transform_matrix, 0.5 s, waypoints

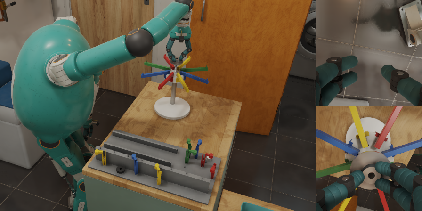R 493 -145 1176, -2 1 -100, -99 15 3, 12, tips 0 -15 145, 12 15 146, -12 14 146. L 67 331 372, -7 -6 -100, -36 -93 9, 30, tips 0 24 146, 12 -23 147, -12 -23 147. Base. Camera 132 -1375 1829, 19 79 -58, 98 -20 5
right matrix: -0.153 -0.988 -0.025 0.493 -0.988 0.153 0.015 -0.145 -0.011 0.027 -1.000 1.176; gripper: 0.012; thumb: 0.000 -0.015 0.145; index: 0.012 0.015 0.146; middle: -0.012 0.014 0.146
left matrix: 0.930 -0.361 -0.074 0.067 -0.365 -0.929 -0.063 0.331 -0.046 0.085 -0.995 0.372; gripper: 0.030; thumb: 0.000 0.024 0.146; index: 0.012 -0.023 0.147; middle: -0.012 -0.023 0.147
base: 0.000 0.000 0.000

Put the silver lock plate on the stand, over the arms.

right matrix: -0.156 -0.987 -0.024 0.493 -0.988 0.156 0.015 -0.145 -0.011 0.026 -1.000 1.164; gripper: 0.000; thumb: 0.000 0.000 0.139; index: 0.012 0.003 0.142; middle: -0.012 0.004 0.142
left matrix: 0.930 -0.361 -0.073 0.067 -0.365 -0.929 -0.062 0.331 -0.046 0.085 -0.995 0.372
